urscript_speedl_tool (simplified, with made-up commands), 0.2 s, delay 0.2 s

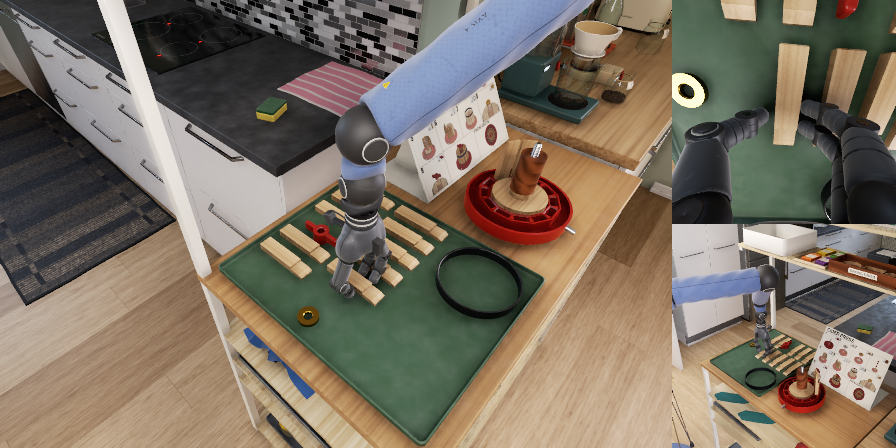R 42 707 562, 1 100 1, 68 -1 73, 40, tips 0 -32 176, 15 31 178, -15 31 178. Base. Camera 736, -1 69 72, 100 1 0

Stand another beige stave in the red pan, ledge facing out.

speedl(in_tool([0.001, -0.005, 0.002, 0.00, 0.00, 0.00]), a=5)
rq_move(188)
set_thumb([0.000, 0.000, 0.000])
set_index([0.000, 0.000, 0.000])
set_middle([0.000, 0.000, 0.000])
set_base([0.000, 0.000, 0.00])
